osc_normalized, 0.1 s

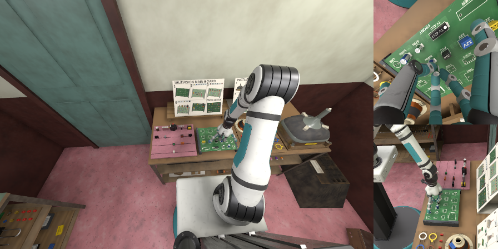R 485 -118 107, 0 1 -100, 100 0 0, 6, tips 0 -11 146, 89 -29 145, 7 10 147, -7 9 146, -100 -32 140. Base. Camera 17 180 909, 61 -5 -79, -8 -100 0

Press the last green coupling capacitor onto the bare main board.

[0.008, -0.095, -0.029, 0.000, 0.000, 0.000, 0.90, 0.000, 0.000, 0.000, 0.000, 0.000, 0.000, 0.000, 0.000, 0.000, 0.000, 0.000, 0.000, 0.000, 0.000, 0.000, 0.000, 0.000, 0.000]
